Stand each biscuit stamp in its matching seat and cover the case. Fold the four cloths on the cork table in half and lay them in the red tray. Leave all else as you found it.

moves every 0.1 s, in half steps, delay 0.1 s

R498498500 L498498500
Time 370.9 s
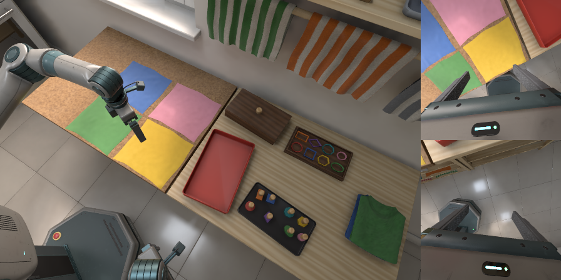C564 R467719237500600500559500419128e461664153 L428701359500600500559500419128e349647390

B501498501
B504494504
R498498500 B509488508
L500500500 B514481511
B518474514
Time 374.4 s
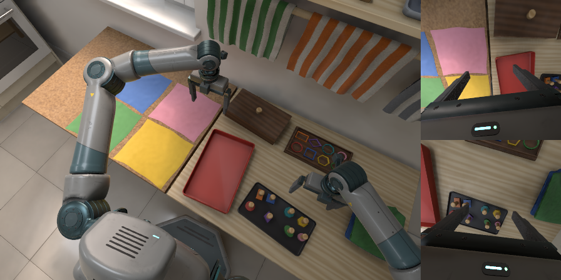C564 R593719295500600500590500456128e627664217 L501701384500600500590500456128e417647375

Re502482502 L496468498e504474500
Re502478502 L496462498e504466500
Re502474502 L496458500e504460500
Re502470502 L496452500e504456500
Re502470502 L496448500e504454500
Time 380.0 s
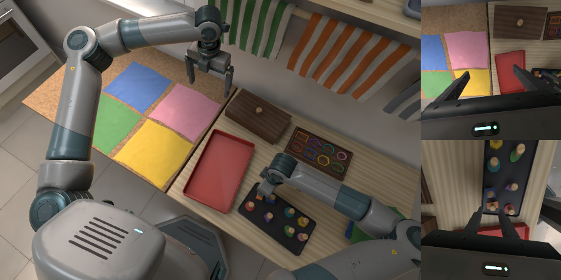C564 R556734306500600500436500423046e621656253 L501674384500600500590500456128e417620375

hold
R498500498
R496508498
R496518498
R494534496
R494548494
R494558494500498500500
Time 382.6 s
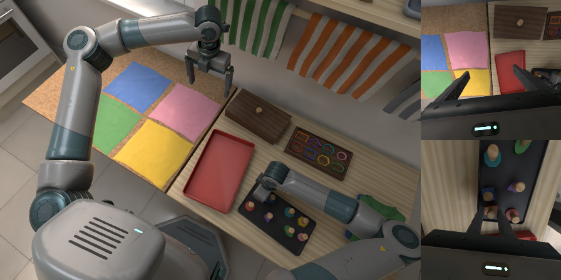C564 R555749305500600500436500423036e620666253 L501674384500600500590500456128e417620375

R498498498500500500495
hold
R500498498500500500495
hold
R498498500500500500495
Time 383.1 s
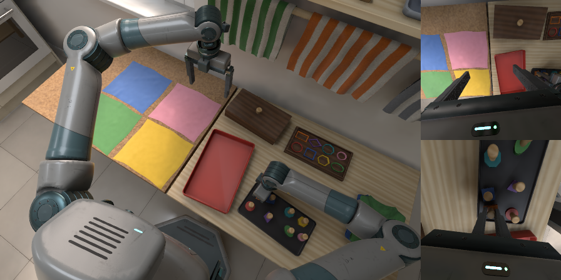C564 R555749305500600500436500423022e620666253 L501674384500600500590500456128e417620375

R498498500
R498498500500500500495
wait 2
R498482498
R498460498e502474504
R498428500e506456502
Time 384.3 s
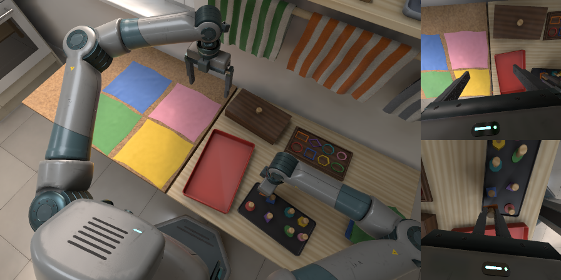C564 R557732308499600500440500420021e621655253 L501674384500600500590500456128e417619375

R553492566500460498500
R553496568500458498500
R553496568500458498500
R555496570502458498500
R555498570502458500500e490490527
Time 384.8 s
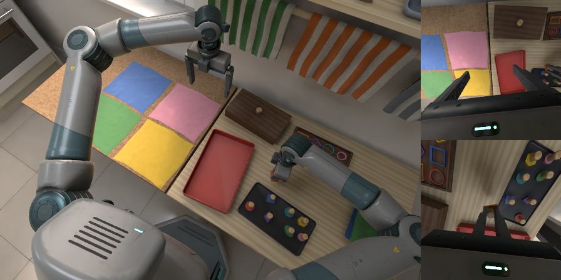C564 R568729322499600499465499406021e621653256 L501674384500600500590500456128e417619375

R555498570502458500500e490490527
R555498568502458498500e488494531
R555496570502458498500
R555498568502458498500
R555498570502458498500
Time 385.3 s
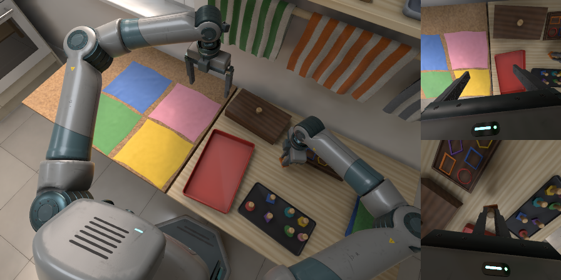C564 R580729337499600499495499400021e618651262 L501674384500600500590500456128e417620375

R555498568502458498500
R555498568502460498500
R555498568502460498500
R553498570502458498500
R555498570502458498500
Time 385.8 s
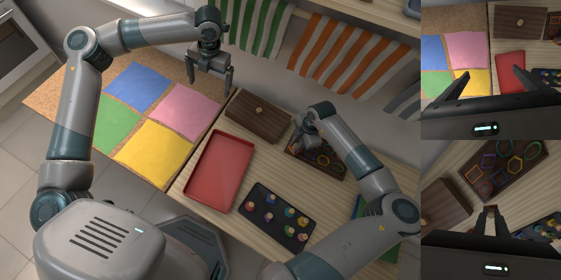C564 R592729352499600500526500403021e614652270 L501674384500600500590500456128e417620375

R555496570500458498500
R555496568500458498500
R553500568502458498500
R550512562502462498500
R542526553502468498500
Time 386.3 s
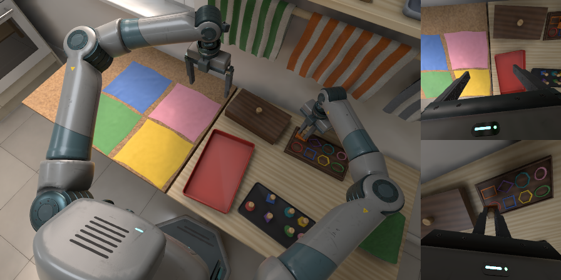C564 R604729367499600499554500416021e607653282 L501674385500600500590500456128e417620375

R528536534502478498500
R513538517
R504526504
hold
hold
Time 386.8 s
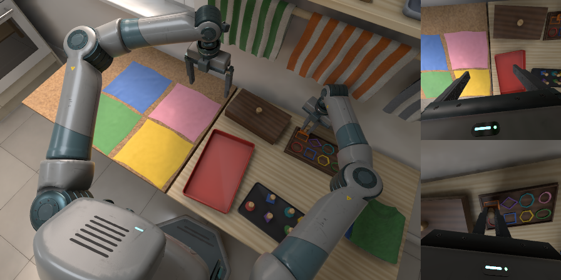C564 R610736375499600500566500425021e600657290 L501674385500600500590500456128e417620375

hold
hold
R498510496
R498520494500500498500
R498530494
R498532494
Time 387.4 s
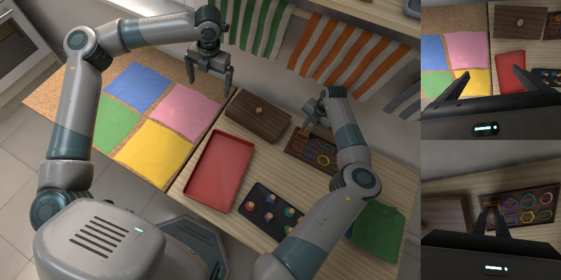C564 R610738374500600500566500425021e600658290 L501674385500600500590500456128e417620375

R498528494
R500522494
R500512496
hold
R498500498
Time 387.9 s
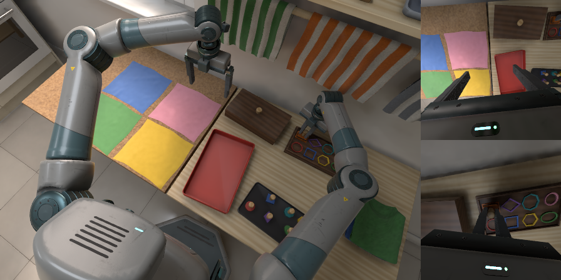C564 R610744374500600500566500425021e600661289 L501674384500600500590500456128e417620375

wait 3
R498498498
R498500498
R498504498498498500500
R498506498
R498506498
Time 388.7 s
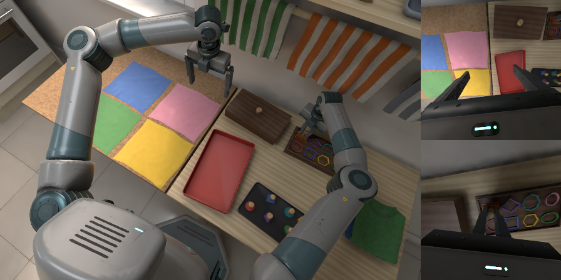C564 R610745374500600500567500425021e600662290 L501674384500600500590500456128e417620375

R498506498
R498504498
R498504498
R498502498
hold
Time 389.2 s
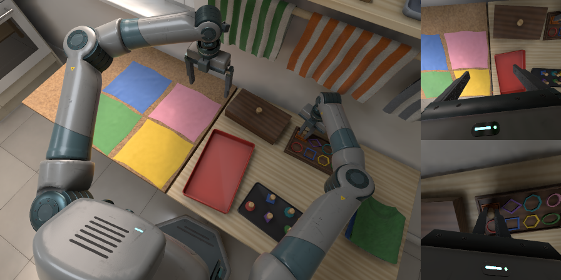C564 R610747374500600499567499426021e599663290 L501674384500600500590500456128e417620375

R498498498
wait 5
R498498498500500500523
hold
hold
hold
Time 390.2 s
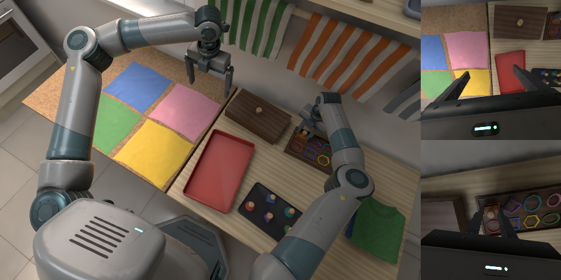C564 R610747374500600499567499426044e599663290 L501674384500600500590500456128e417620375

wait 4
R498496496
hold
hold
hold
R498480498
R498460496
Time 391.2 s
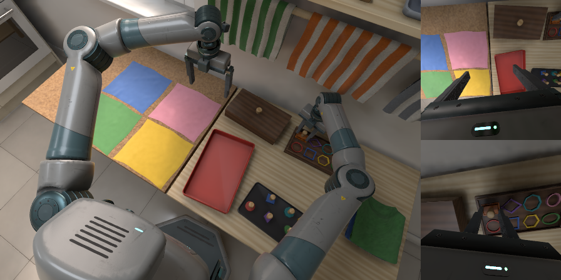C564 R610747373500600499567499426044e599663290 L501674384500600500590500456128e417620375

R493430487500502500500
R486416473500506500500
R471428452500518500500
R461452429500528500500
R452478410500538502500
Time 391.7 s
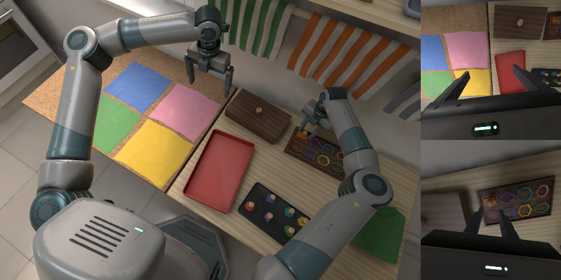C564 R607733369501600500562499422044e604656285 L501674384500600500590500456128e417620375

R447490400500540502500
R443498394500542502500
R439498393500542502500
R439500393500542502500
R439500393498542502500
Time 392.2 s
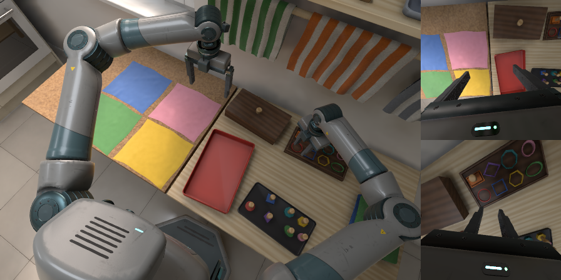C564 R597731348501600501537500407044e616654267 L501674384500600500590500456128e417620375

R439500393498542502500e527496434
R441500394498544502500
R441500394498544502500
R439500393498542502500
R439500393500542502500
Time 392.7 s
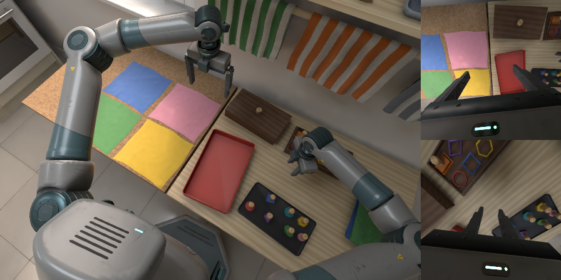C564 R585731326501600501506501400044e622653251 L501674384500600500590500456128e417620375

R439500393500542502500
R441500394500542502500
R441498394498542502500
R441498396498542502500e507502456
R441500396498542502500e507504456
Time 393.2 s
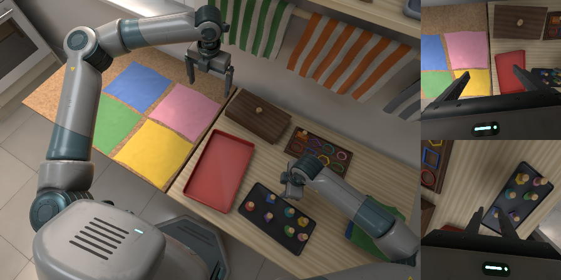C564 R573731303501600501476501403044e625655238 L501674384500600500590500456128e417620375

R443506400498542502500e505504464
R448516408498540502500
R459544429498530502500
R471568450500518500500
R484572473500508500500
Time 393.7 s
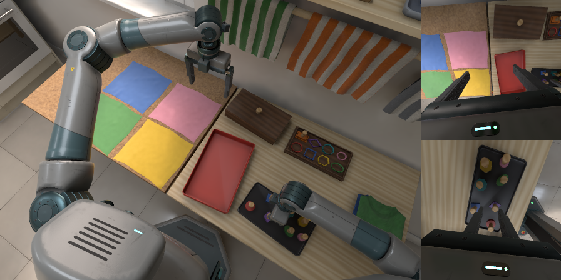C564 R563736284501600500450501413044e626657230 L501674384500600500590500456128e417620375

R491558487
R496542496
R498530498
R498520498
R498512500
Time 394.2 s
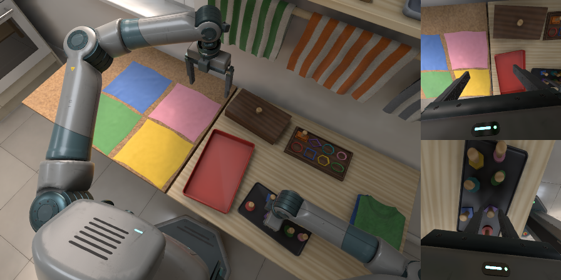C564 R561747282501600500448501414044e626664229 L501674384500600500590500456128e418620375

hold
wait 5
R498500500
hold
hold
hold
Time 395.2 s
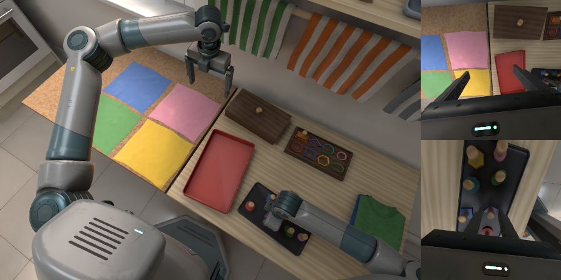C564 R561749282500600500448501414044e625665229 L501674384500600500590500456128e418620375

R498498500500500500495
hold
R498498500500500500495
hold
R496498500500500500495
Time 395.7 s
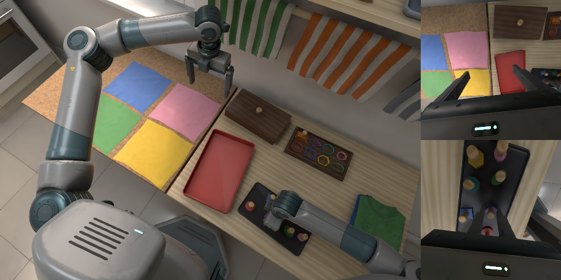C564 R561749282500600500448500414034e625665229 L501674384500600500590500456128e418620375

hold
R498498498500500500495
R498498498
R498498498500500500495
hold
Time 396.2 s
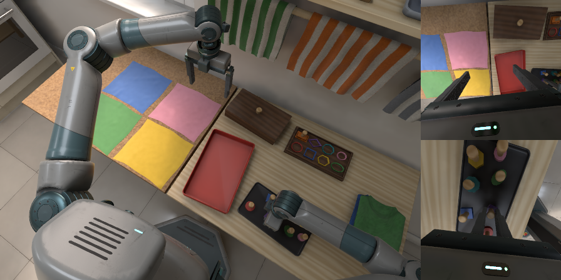C564 R561749282500600500448500414021e625665229 L501674384500600500590500456128e418620375

R498498500500500500495
hold
R498498500500500500495
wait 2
R498480498
R498460498
R498430500
R502410504e504450506
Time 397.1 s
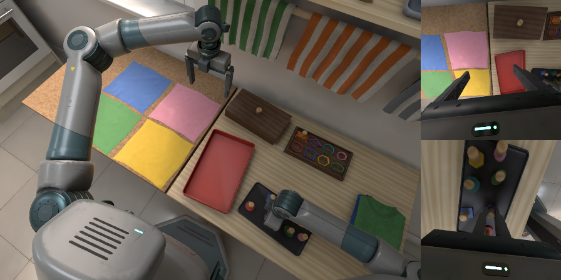C564 R561746282500600500448500414021e626664229 L501674384500600500590500456128e418620375

R511406515500494498500e506444506
R524418532500486498500
R540446555498474500500
R555472574498466500500
R564490587500462500500
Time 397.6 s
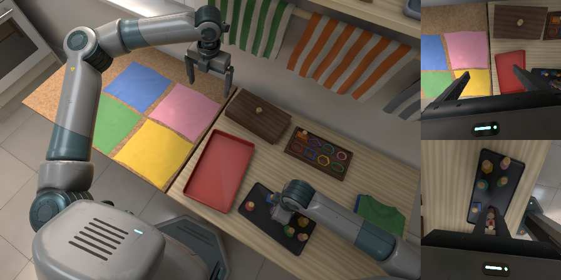C564 R565730287500600500454501411021e627654230 L501674384500600500590500456128e418620375

R568496589502460498500
R568498589502460498500e495490536
R568498589502460498500
R568498591502460498500
R566496591502460498500
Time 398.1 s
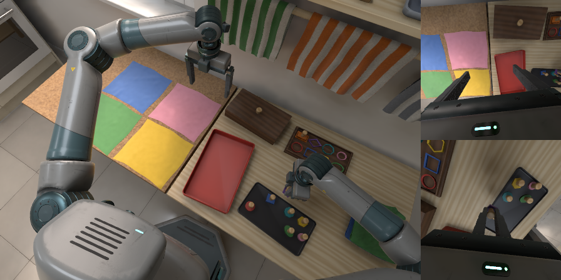C564 R579729306500600500482500402021e626652236 L501674384500600500590500456128e418620375

R568496591502460498500
R568496591502460498500
R568498589502460498500
R566498591502460498500
R568498591502460498500e479496571
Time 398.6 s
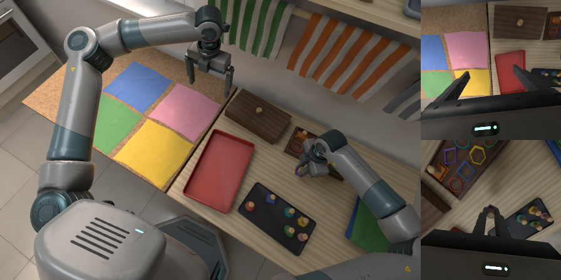C564 R594728326499600500512500401021e624652246 L501674384500600500590500456128e418620375

R568496591500460498500
R568496589502460498500
R566498589502460496500
R568498589502460496500
R568498589502460496500
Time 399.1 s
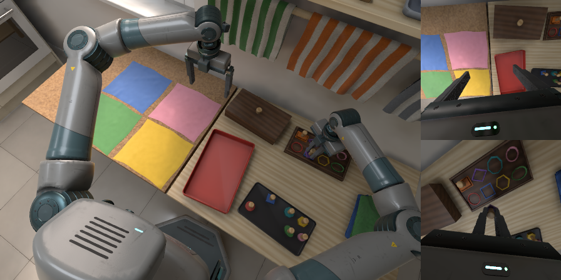C564 R608728345499600500540500408021e619652260 L501674384500600500590500456128e417620375

R566500587502460498500
R560510582502462498500
R546538563500472496500
R529566540500484496500
R515570519500492496500
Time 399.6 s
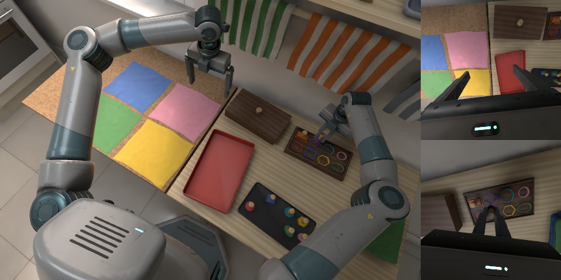C564 R622730363498600500564501423021e609654279 L501674385500600500590500456128e417620375

R506558506
R500538500
R498526496
R498518498
R496512498
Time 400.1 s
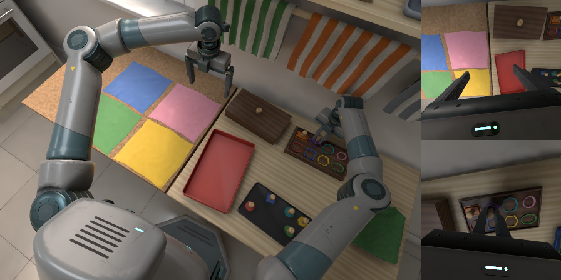C564 R624742366500600500567500425021e605660283 L501674384500600500590500456128e417620375

hold
R498500498
hold
hold
hold
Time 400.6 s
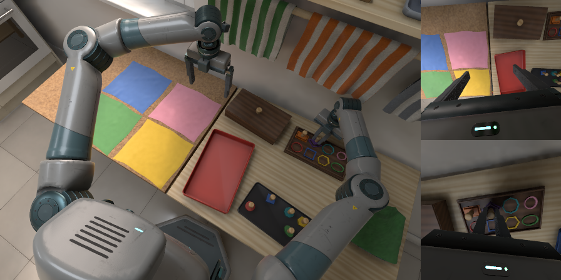C564 R624744366500600500567500425021e605662283 L501674384500600500590500456128e417620375

hold
hold
hold
R496496496
hold
hold
R498496498
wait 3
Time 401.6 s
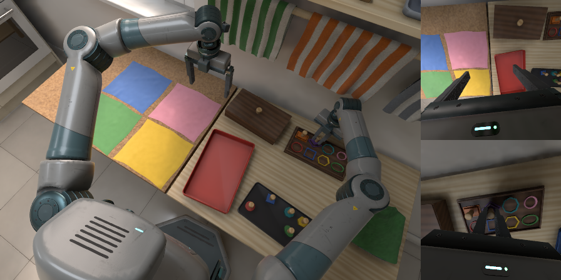C564 R624744366500600500567500425021e605661283 L501674384500600500590500456128e417620375

R498498498
R498500498
R498502496
R498504496
R500504496
R498506498
R498506498
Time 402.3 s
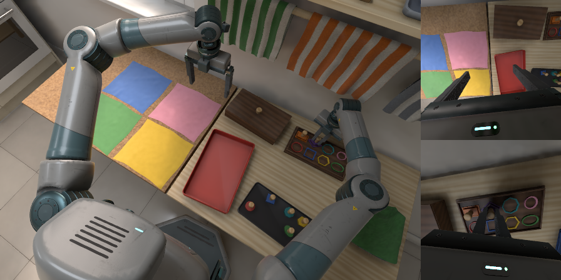C564 R624745365500600500567500425021e605662283 L501674384500600500590500456128e417620375

R498506500
R498506498
R498506498
hold
R496502498
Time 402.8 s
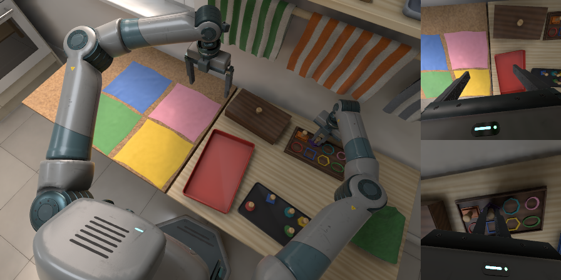C564 R624747366500600500566500425021e605663283 L501674384500600500590500456128e417620375

R496500498
hold
hold
R498500498500500500523
hold
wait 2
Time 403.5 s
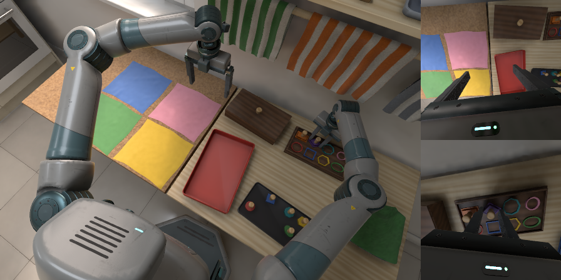C564 R624747366500600500566500425044e604663283 L501674385500600500590500456128e417620375

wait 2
R498478498
R496458496
R491428487500502500500
R486412473
R472422446500506500500
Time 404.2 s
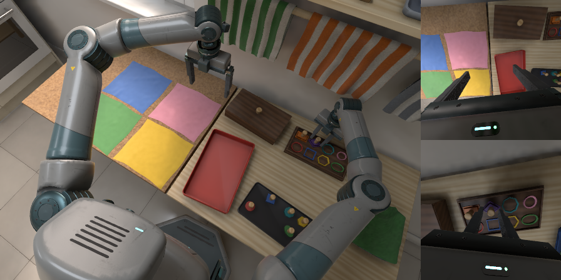C564 R624742365500600500566500425044e606660282 L501674385500600500590500456128e417620375

R458450419500510500500
R447478400500514502500
R443490394500514502500e549488401
R442496392500514502500
R440498389498514502500
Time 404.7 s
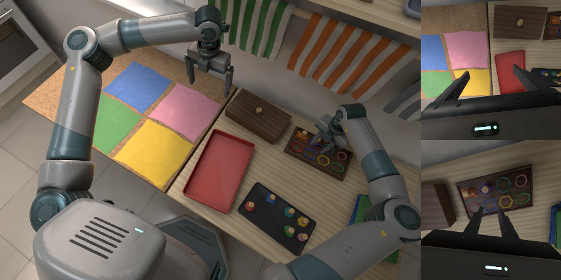C564 R616732349501600501561500421044e617654264 L501674384500600500590500456128e417620375

R440498389498514504500
R440498389498514504500
R440500389498514502500
R440500389498514502500
R440500391498514502500
